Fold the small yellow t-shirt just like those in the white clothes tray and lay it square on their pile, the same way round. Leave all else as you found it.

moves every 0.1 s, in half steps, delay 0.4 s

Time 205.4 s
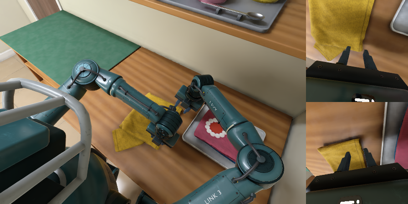C553 R531658352476596516580529447040e561597270 L504658312487598516582520446039e448591341

R503522511505500507500 L498528499488500489500
R502520508503500506500 L497524501490500490500
R500516504503500506500 L498520499492500493500
R501510503 L499514497493500496500
R501504503 L500506500
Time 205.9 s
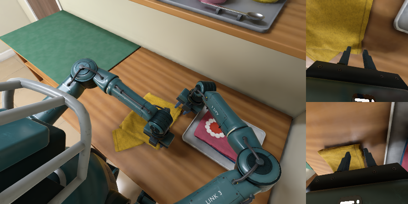C553 R531664354469593520578537449040e562602269 L504666311497600506583506445036e443596347

hold
hold
hold
L500504500
L500512500
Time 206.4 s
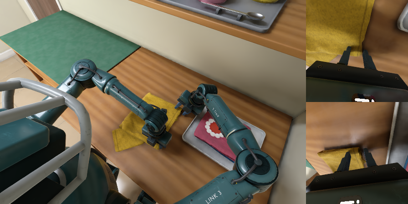C553 R532666355466591522576540450040e562604270 L503669311501600501583500445036e440599350

L500514500
L500510500
L500508500
hold
hold
L500506500
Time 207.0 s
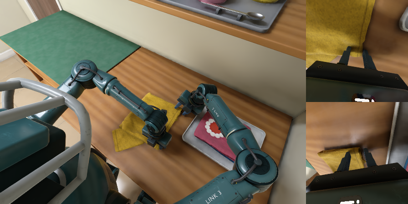C553 R531666355466592522577540450040e562604270 L503671311501600501583500445037e441599350

L500504500501500498492
hold
L500506500498500499490
hold
L500504500498500499505
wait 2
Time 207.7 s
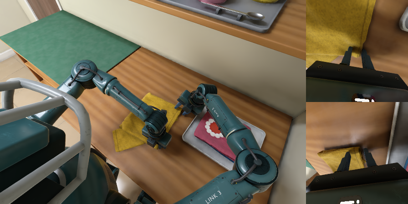C553 R531666355466592522576540450040e562604270 L503671311501600502583500445022e441599350

L500506500
L500506500500500500494
hold
hold
hold
L500504500500500500495
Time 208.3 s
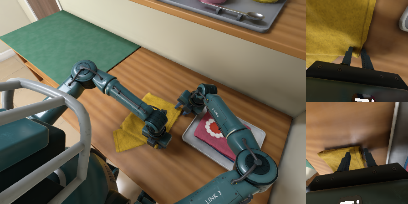C553 R531666355466592522576540450040e563604270 L503671311501600501583500445025e441599350

hold
hold
hold
L501506498498500499496
hold
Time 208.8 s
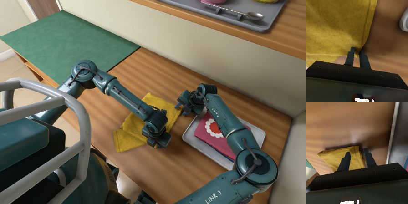C553 R531666355466592522576540450040e563604270 L503671311500600502583501445016e441599350

hold
hold
L500504500500500500496
hold
hold
L501506498
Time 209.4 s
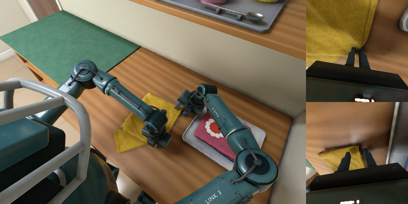C553 R531666355466592522576540450040e563604270 L503671311501600501583500445013e441599350

L501506498498500499497
L501504498498500499504
L500506500500500500490
L500506500500500500497
hold
L500504500
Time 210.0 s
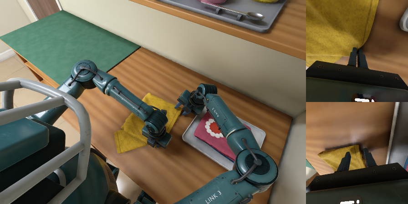C553 R531666355466592522576540450040e563604270 L503671311501600501584500445005e441600350

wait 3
L500506500
hold
hold
R499504502502500501500
R496506502
R496508502
R495506504500500500496
R495504504
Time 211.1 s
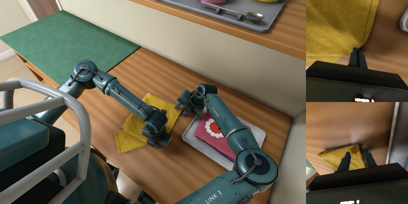C553 R531666355466591522576540450040e563604269 L503671311501600501584500445004e441600350

R495502504500500500495
R496502502
R496502502500500500493
R496500502
R496498502500500500497
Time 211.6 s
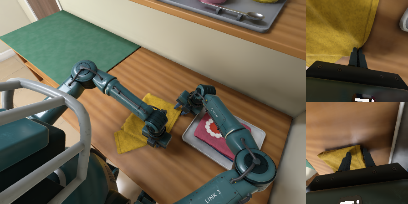C553 R530667356466591523576541450033e562605270 L503671311501600501584500445004e441600350

R498496503
R498496503500500500495
R499494502
R497494501500500500495
R497494501
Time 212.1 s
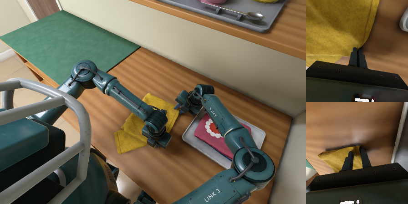C553 R529667357466591523576541450023e562605271 L503671311501600501584500445004e441600350

R499494502500500500497
R499494502
R500496500500500500497
R500498500
R502498501
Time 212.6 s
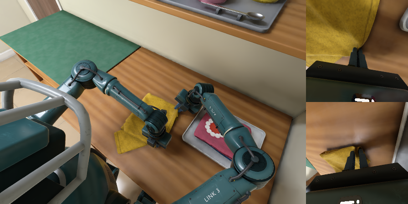C553 R529666357466591523576541450010e561604271 L503671311501600501584500445004e441600350

hold
hold
R500500500
hold
hold
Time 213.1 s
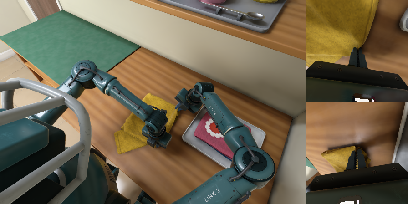C553 R529665357466591523576541450006e561604271 L503671311501600501584500445004e441600350

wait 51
R500496500498500499500 L500498500
R499492502498500496500 L497490501
R499486502498500496500 L496482502502500501500
R499484502497500494500 L495474504
R499480502495500493500 L495470504502500504500
R497480501495500493500 L493468505
R499482502495500493500 L494470503502500504500
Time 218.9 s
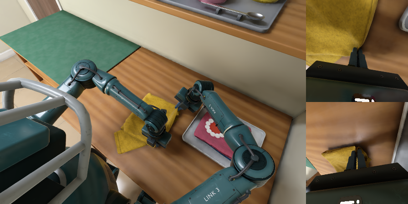C553 R528663357467592521577539450006e561602272 L503669312500600502584501445004e440599350

R499484502497500494500 L494472503
R499486502496500495500 L496476502
R498490499498500496500 L498482503502500501500
R500494500 L499492502
hold
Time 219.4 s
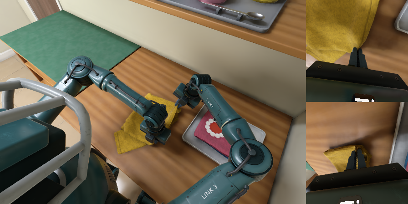C553 R528658358474595518579532448006e558598275 L501661313498600504583504445004e439594350

hold
hold
hold
hold
hold
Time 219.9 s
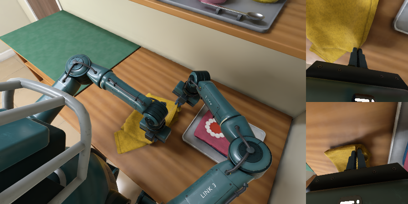C553 R528657358475595516580530448006e558597275 L501659313497600504583505445004e439593350

hold
R496492502498500496500 L496490502
R494482503497500494500 L491480504
R490474506495500493500 L487472506499500497500
R489470507494500490500 L487468506
R484464512495500488500 L485462510e476476505
R481462512494500487500 L480460511499500497500
R479464513494500487500 L476460514500500496500
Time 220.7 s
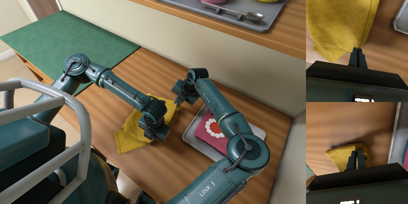C553 R527654358479597514581526447006e555595277 L499655314498600504583504445004e436592350

R475466516495500485500e457466526 L475464516500500496500
R472468516495500485500e454470529 L474466517500500496500
R469470517495500485500 L471470518500500496500
R471478518495500488500 L471476518500500496500
R475480516497500489500 L475478516500500496500
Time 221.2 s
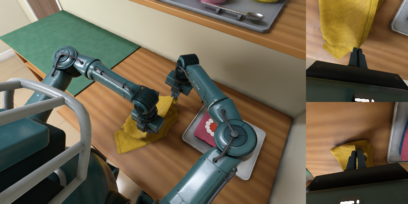C553 R522644362490599509583513446006e547587284 L494645317501600504584501445004e428586353

R479484513496502491500 L479482513
R482486511498502492500 L482488511499500497500
L490494506
hold
hold
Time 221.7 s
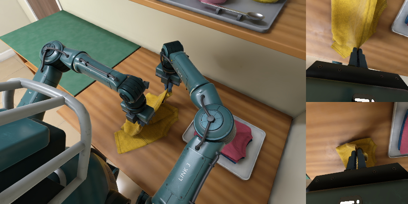C553 R515638366501600504584501445006e535583291 L487639322506600504584498445004e418584356

hold
hold
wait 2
B500503501
B500508502
B501515503
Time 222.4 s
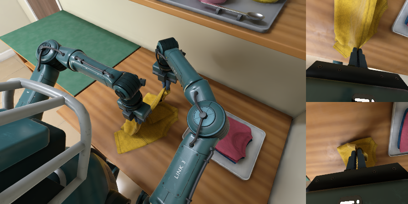C553 R513637367503600504584500445006e534583292 L486638323506600504584497445004e416584357

B501520504
B501525505
B501528506
B502532506
R499500502 B502534507
B502536507
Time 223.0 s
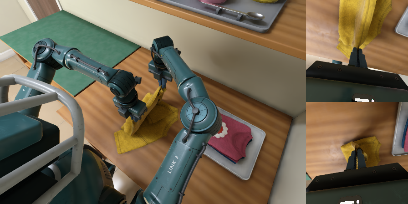C553 R507637371503600504584500446006e526583298 L480638327506600504584497446004e408584361

B501537508
B501536507
B502534507
B502532507
B501529506
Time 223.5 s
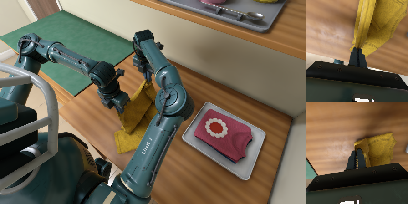C553 R488637382503600504585500448006e509583310 L462638337506600504585497448004e390584370

B501525505
B501520504
B501515503
B500509502
hold
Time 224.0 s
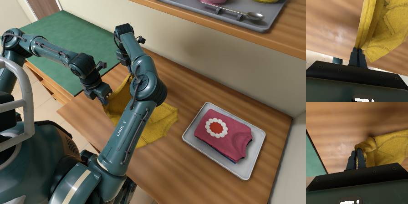C553 R470637393503600504587500450006e494583320 L445638347506600504587497450004e373584377

hold
hold
hold
hold
hold
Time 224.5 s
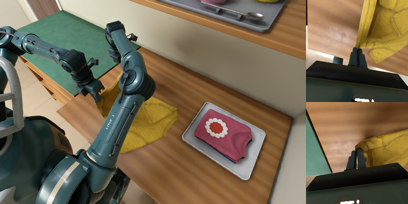C553 R464637396503600504587500451006e489583322 L440638350506600504587497451004e368584379

hold
R496504502501500498500 L494504503499500497500
R492508507500500496500 L489508507500500493500
R485514510501502494500 L482512511501500489500
R484518512501502494500 L480516514501500487500
R481522512500502493500 L475520516499500486500
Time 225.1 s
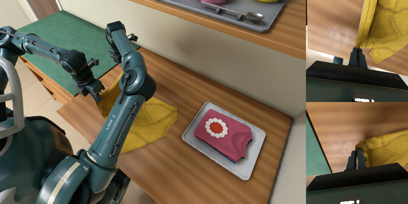C553 R464637396503600505587500451006e489583323 L440638350507600504587496451004e368584379

R478524515501502491500 L471522518500502484500
R475526516501502489500 L469526522502502480500
R474528517502502488500 L468528523501500478500
R473532519502504488500 L466532522500500479500
R473536519502502488500 L466534522500502479500
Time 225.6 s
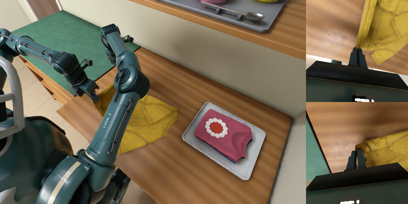C553 R460643399510599505586494449006e483585327 L434643354519598504586486450004e355589383

R476536518501502489500 L470538520499502478500
R477538517501500489500 L471540518496500479500
R478540515501500491500 L472542516495498481500
R479540513501500491500 L475542516495498481500
R483536513501500491500 L478540515496500484500e437534478
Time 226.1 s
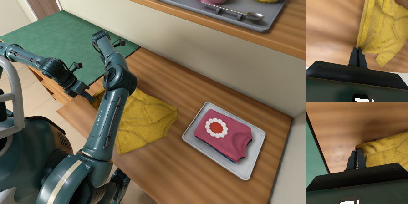C553 R453651404520598506584486447006e472590332 L426652360538592504581469450004e334600384

R484534512501500491500 L479536513497500485500
R486530508501500494500 L483532509496500486500
R487526506501500494500e482530508 L486530508495498488500
R492520507500500496500 L489524507496498491500
R493518505499500497500 L492518507500500493500
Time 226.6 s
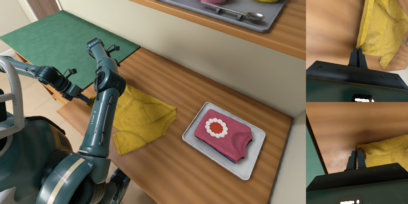C553 R448661407528596506582479447006e462598336 L419662364553585500575454452004e317611379

L496510502
R499502502501500498500 L497504501498500499500
hold
R500500500
hold
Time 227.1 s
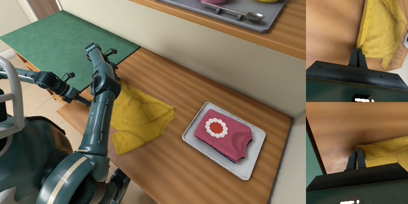C553 R445666409532595506582476447006e458604337 L417668365559581499571447453004e310616375

hold
R496500502501500503506 L496498502500500500510
R492502507501502503511 L494498506500500500513
R489502507501502503500 L492498507
R489502507501500503506 L492498507500500500507
R492500507502500504500 L492496507
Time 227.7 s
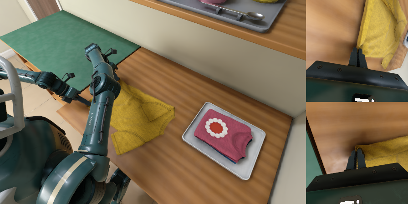C553 R445666409532594506581476447006e458604337 L416668365559581498571447454004e309616375

R492500507502500504506 L492496507500500500506
R489500507502500504500 L490498506
R489502507502500504505 L492498507500500500505
R489502507 L492498507
R492500507502500504500 L491496508
